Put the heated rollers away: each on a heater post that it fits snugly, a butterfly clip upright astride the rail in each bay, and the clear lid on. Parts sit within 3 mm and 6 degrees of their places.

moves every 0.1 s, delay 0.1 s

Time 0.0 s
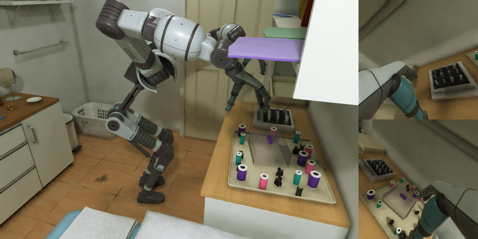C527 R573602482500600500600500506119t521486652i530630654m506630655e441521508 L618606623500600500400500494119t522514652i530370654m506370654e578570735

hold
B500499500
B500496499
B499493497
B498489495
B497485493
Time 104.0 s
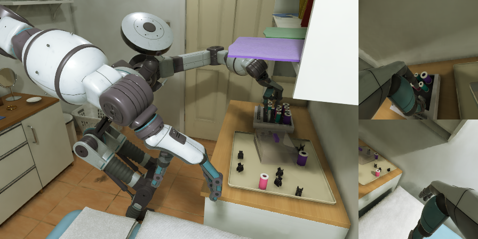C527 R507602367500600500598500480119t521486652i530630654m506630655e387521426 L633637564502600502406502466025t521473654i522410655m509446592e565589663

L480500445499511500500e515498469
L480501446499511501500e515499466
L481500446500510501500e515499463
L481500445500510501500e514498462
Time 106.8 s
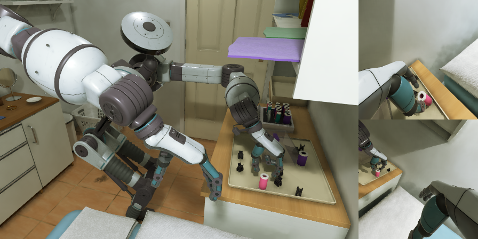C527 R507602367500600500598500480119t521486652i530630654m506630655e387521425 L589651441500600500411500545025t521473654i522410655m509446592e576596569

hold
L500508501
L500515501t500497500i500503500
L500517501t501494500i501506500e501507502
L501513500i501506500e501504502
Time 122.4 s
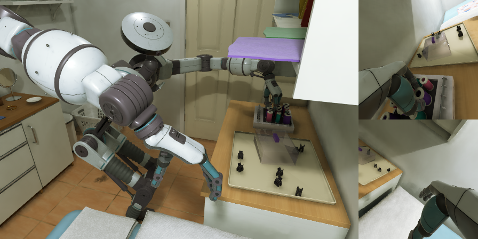C527 R507602367500600500598500480119t521486652i530630654m506630655e387521426 L642650587501600499461501592019t522470653i523416655m509444579e550607685

Lt500501500
Lt500501500i500499500
Lt500503500i500497500
Lt500505500i499494500m500501504
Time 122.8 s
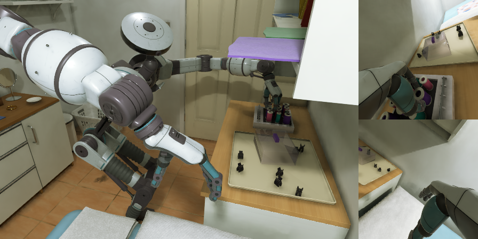C527 R507602367500600500598500480119t521486652i530630654m506630655e387521426 L642651587501600499461501592021t522472653i523415655m509444579e550607685

Lm500500507
Lt499501500m500500507
L500497499t499496500i500504500m499500510
L500488498t500494500i501506500
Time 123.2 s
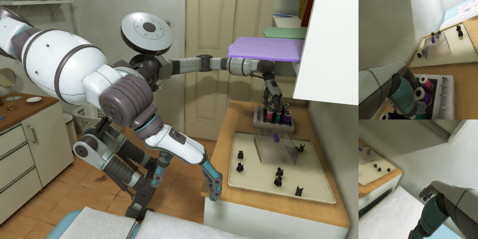C527 R507602367500600500598500480119t521486652i530630654m506630655e387521426 L642651587501600499461501592028t522476653i522409655m509445585e550607685

L501479492500498500500t500495500
L505474478500494500500t499500500
L508475462500489500500t500497499i500505499m500500499e518486480
L510481451500487500500t501492499i501509498m500500496e522485474
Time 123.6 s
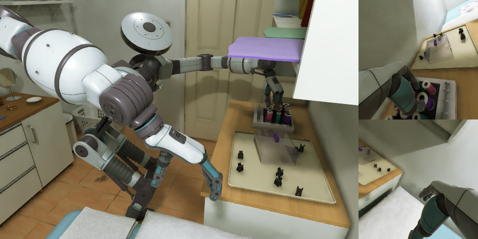C527 R507602367500600500598500480119t521486652i530630654m506630655e387521426 L642644583501600499458501591020t521471653i523415655m508445592e552605683

L510488447500486500500t500498500i499500500m500500501
L511493446500486500500t500499500i500501500m500500502
L511496446500485499500t499502501i499495501
L511498445500486499500e524492460
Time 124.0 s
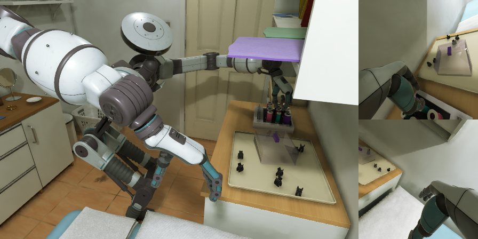C527 R507602367500600500598500480119t521486652i530630654m506630655e387521426 L647638563500600499441501581014t522467653i523418654m508446592e561601671

L511499445500486499500e523491458
L511500445500486499500e523491454
L511502445500486499500e521494453
L511503444500486499500e519494451
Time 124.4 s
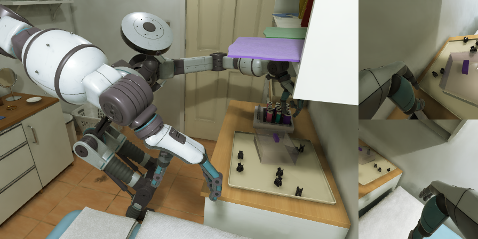C527 R507602367500600500598500480119t521486652i530630654m506630655e387521426 L652637538500600500425500566017t521468653i523416655m508445593e573597649

L511504445500486499500e518495447
L510508446500486499500e515497448
L510512451500486499500
L507518463500489499500
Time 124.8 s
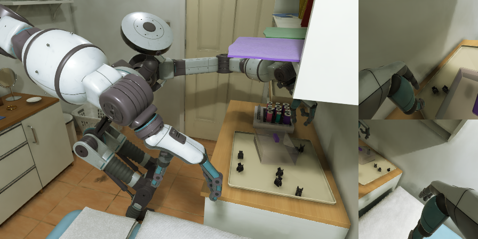C527 R507602367500600500598500480119t521486652i530630654m506630655e387521426 L656639519500600499415500553017t521468653i523416655m508445593e578595633

L505522478500493499500
L502522491
L501517498500499500500
L500508500
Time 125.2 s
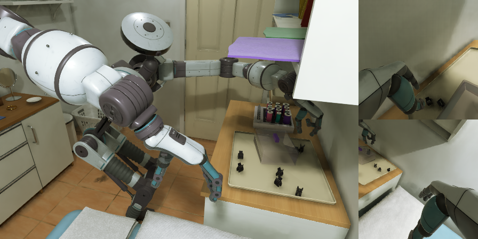C527 R507602367500600500598500480119t521486652i530630654m506630655e387521426 L658647508500600500410500543017t521468653i523416655m508445593e580599621

hold
hold
hold
hold
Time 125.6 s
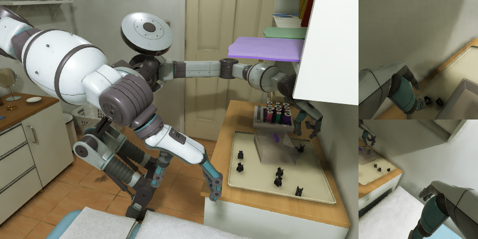C527 R507602367500600500598500480119t521486652i530630654m506630655e387521426 L658649508500600500410500543017t521468653i523416655m508445593e580600621

L501511500e500502499
L501523500e500508499
L500534500e500515499
L500537500t500497500i500502500e499518501
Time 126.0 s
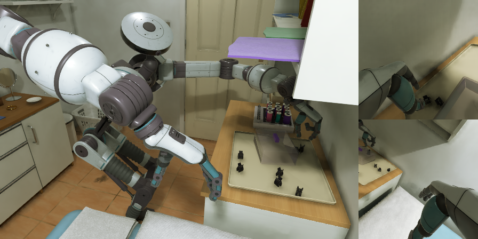C527 R507602367500600500598500480119t521486652i530630654m506630655e387521425 L658652508500600500410500543017t521468653i523416655m508445593e580601621

L500530500t500494500i500505500
L500520500t500494500
L500509500500500499500t500495500i501506500
Lt500495500i501506500
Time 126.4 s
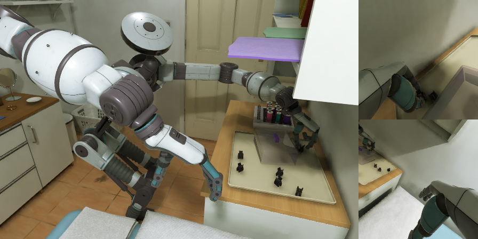C527 R507602367500600500598500480119t521486652i530630654m506630655e387521425 L658665508500600500410500543010t521463653i523420655m508445593e580607621

Lt500495500i501505500
Lt500495500i501505500
Lt500495500i500505500
Lt500499500i500501500
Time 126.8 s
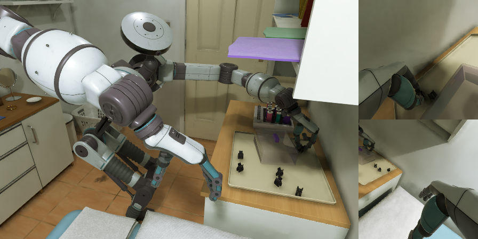C527 R507602367500600500598500480119t521486652i530630654m506630655e387521425 L658665508500600500410500543001t521457654i524426655m508445593e580607621

Lt500495498i500505498m500500499
Lt501490497i502509497m500501496
Lt501488496i502512496
Lm500500496
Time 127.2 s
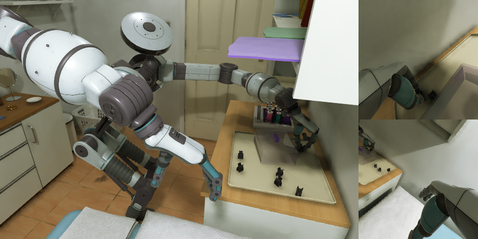C527 R507602367500600500598500480119t521486652i530630654m506630655e387521425 L658665508500600500410500543000t521456653i524427655m508445591e580607621

Lt501489496m500500496
L500494500m500500496
L500482500i502512496m500500496
L499467504
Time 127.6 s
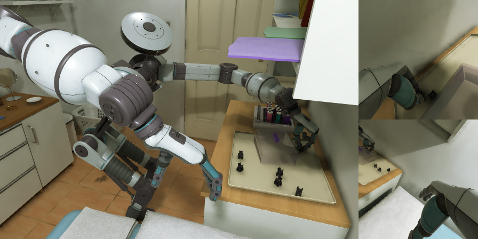C527 R507602367500600500598500480119t521486652i530630654m506630655e387521425 L658665508500600500410500543000t521455653i524428655m508446586e580607621

L497455510500498500500m500500496e499476511
L496452522500497499500e497474521
L493456534500497499500t502489497m500500497e494477532
L491466545500497500500m500499498e490485542
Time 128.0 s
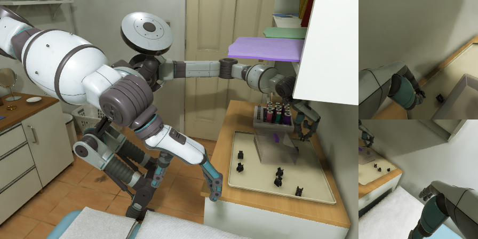C527 R507602367500600500598500480119t521486652i530630654m506630655e387521425 L657649512501600499409501541000t521455653i524428655m508446581e579599625

L491475551499497500500e487488547
L490484555499497500500
L489490557500497500500
L488495558500497500500
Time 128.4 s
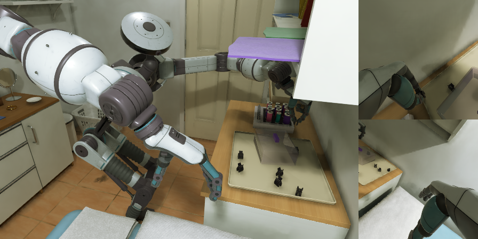C527 R507602367500600500598500480119t521486652i530630654m506630655e387521425 L653637534503600498407503536000t521455653i524428655m508445579e572594649

L489498558500497500500e477500549
L489500559500496500500e474498549
L489500558500496500500
L489501558500497500500
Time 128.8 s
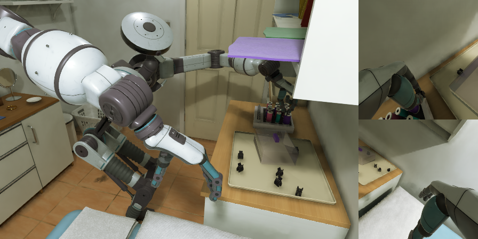C527 R507602367500600500598500480119t521486652i530630654m506630655e387521425 L649636554504600498406505533000t521455653i524428655m508445579e565595664

L489501558500497500500
L489501558499497500500e467500541
L488500557499497500500
L488501558500497500500
